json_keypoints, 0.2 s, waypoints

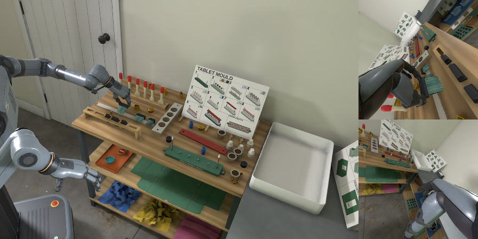R 355 -492 336, 0 0 -100, 100 0 0, 96, tips 17 -13 122, 29 106 123, 6 107 125, -18 107 121. L 627 174 113, 22 18 -96, -81 58 -7, 25, tips 16 -16 124, 26 -70 125, 6 -45 64, -13 -42 57. Base. Camera 414 -1166 1161, 28 71 -65, 95 -32 7
{"right": {"points": [355.2, -491.7, 456.3, 297.1, -491.7, 336.3, 413.1, -491.7, 336.2], "thumb": [16.8, -12.7, 121.9], "index": [29.1, 106.0, 123.5], "middle": [5.6, 107.0, 124.6], "ring": [-18.0, 106.8, 121.1]}, "left": {"points": [600.4, 152.6, 228.1, 608.2, 187.4, 111.3, 644.8, 161.2, 114.7], "thumb": [15.7, -15.7, 123.6], "index": [25.6, -69.9, 124.7], "middle": [5.6, -44.8, 63.8], "ring": [-13.4, -41.5, 57.1]}, "base": [0.0, 0.0, 0.000]}

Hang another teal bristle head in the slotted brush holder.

{"right": {"points": [355.3, -491.7, 456.3, 297.3, -491.6, 336.3, 413.3, -491.6, 336.2]}, "left": {"points": [576.0, 51.6, 230.5, 624.3, 116.9, 140.9, 647.4, 98.8, 145.1], "thumb": [18.9, -34.6, 120.6], "index": [24.6, -53.0, 119.7], "middle": [5.6, -45.0, 63.0], "ring": [-13.3, -41.4, 57.8]}}
